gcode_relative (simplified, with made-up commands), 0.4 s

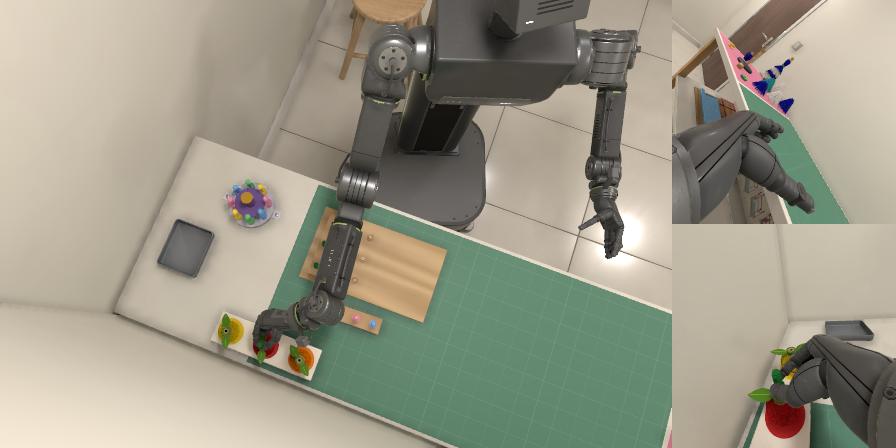R 664 -483 96, 67 -34 -66, -43 -90 3, 1, tips 13 29 104, 13 48 106, 6 37 55, -8 36 49, -18 35 44. L 382 333 77, 77 -64 10, -64 -76 8, 81, tips 13 10 103, 18 -89 104, 3 -89 105, -11 -90 102, -24 -88 86. Base. Camera 647 -285 1384, -21 -2 -98, -4 100 -2

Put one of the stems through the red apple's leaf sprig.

T1 G91 G1 X0.9 Y0.2 Z-7.8 A0.0 B0.0 C0.0 S0.0
